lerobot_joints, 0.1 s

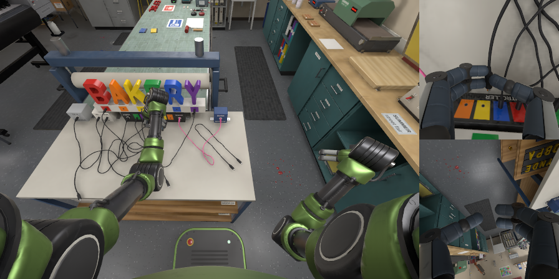R joints 43 7 135 -11 -104 -120, 424 -487 161, 49 11 -86, 11 98 19, 18, tips 0 -18 130, 12 17 130, -12 17 130. L joints 1 34 76 -38 -102 -105, 663 285 53, 0 -4 -100, 7 100 -4, 2, tips 0 9 125, 12 -10 130, -12 -10 131. Torso joints 572. Base. Head 0 55. Camera 107 -1 747, 57 0 -82, 0 -100 0
{"right_j1.pos": 43.0, "right_j2.pos": 6.6, "right_j3.pos": 134.6, "right_j4.pos": -10.9, "right_j5.pos": -103.7, "right_j6.pos": -120.0, "right_grip.pos": 14, "right_thumb_x.pos": 0.0, "right_thumb_y.pos": -17.9, "right_thumb_z.pos": 129.6, "right_index_x.pos": 11.5, "right_index_y.pos": 16.9, "right_index_z.pos": 130.2, "right_middle_x.pos": -11.5, "right_middle_y.pos": 16.9, "right_middle_z.pos": 130.0, "left_j1.pos": 0.5, "left_j2.pos": 33.6, "left_j3.pos": 75.9, "left_j4.pos": -38.3, "left_j5.pos": -102.4, "left_j6.pos": -105.5, "left_grip.pos": 1, "left_thumb_x.pos": 0.0, "left_thumb_y.pos": 8.6, "left_thumb_z.pos": 124.9, "left_index_x.pos": 11.5, "left_index_y.pos": -9.7, "left_index_z.pos": 129.6, "left_middle_x.pos": -11.5, "left_middle_y.pos": -10.4, "left_middle_z.pos": 130.7, "t1.pos": 572.0, "forward.pos": 0.0, "left.pos": 0.0, "turn_left.pos": 0.0, "pan.pos": -0.1, "tilt.pos": 55.0}

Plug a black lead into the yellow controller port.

{"right_j1.pos": 43.0, "right_j2.pos": 6.6, "right_j3.pos": 134.6, "right_j4.pos": -10.9, "right_j5.pos": -103.7, "right_j6.pos": -120.1, "right_grip.pos": 14, "right_thumb_x.pos": 0.0, "right_thumb_y.pos": -18.0, "right_thumb_z.pos": 129.4, "right_index_x.pos": 11.5, "right_index_y.pos": 17.6, "right_index_z.pos": 130.3, "right_middle_x.pos": -11.5, "right_middle_y.pos": 17.6, "right_middle_z.pos": 130.2, "left_j1.pos": 0.4, "left_j2.pos": 33.8, "left_j3.pos": 75.3, "left_j4.pos": -38.1, "left_j5.pos": -102.1, "left_j6.pos": -105.1, "left_grip.pos": 0, "left_thumb_x.pos": 0.0, "left_thumb_y.pos": -7.0, "left_thumb_z.pos": 114.2, "left_index_x.pos": 11.5, "left_index_y.pos": 5.4, "left_index_z.pos": 119.6, "left_middle_x.pos": -11.5, "left_middle_y.pos": 7.7, "left_middle_z.pos": 119.5, "t1.pos": 572.0, "forward.pos": 0.1, "left.pos": 0.0, "turn_left.pos": 0.0, "pan.pos": 0.0, "tilt.pos": 55.0}
